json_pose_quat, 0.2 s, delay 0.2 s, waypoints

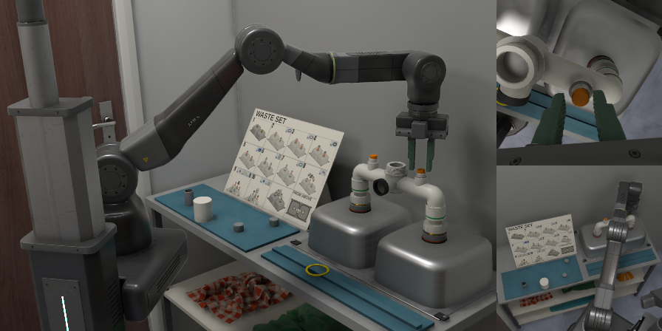R 261 -685 281, 0 0 -100, -19 -98 0, 28. Base. Camera -1185 -648 781, 91 24 -33, 24 -97 -5
{"arm": {"position": [0.261, -0.685, 0.281], "rotation": [0.000, 0.995, -0.096, 0.001], "gripper": 0.028}, "base": [0.000, 0.000, 0.000]}

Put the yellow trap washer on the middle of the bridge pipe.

{"arm": {"position": [0.244, -0.613, 0.297], "rotation": [0.000, 1.000, 0.000, 0.001], "gripper": 0.068}}
